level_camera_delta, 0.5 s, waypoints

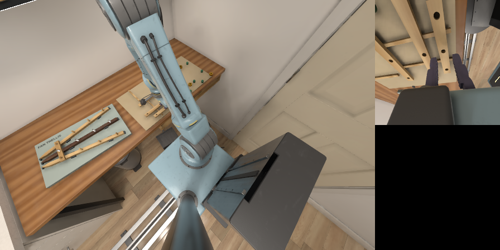R -151 608 435, -1 100 0, 72 0 -69, 27. Base. Camera 1546, 0 90 44, 100 0 0

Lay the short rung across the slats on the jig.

R502529499500500499500 B500500500
